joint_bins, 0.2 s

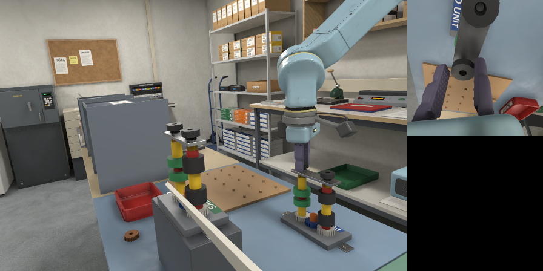R joints -8 34 -24 100 2 58 23, 567 -79 145, 0 1 -100, 88 47 0, 33. Torso joints 534. Camera 981 324 344, -42 -88 -22, -89 45 -8

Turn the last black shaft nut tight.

142 123 151 131 112 123 62 115 128
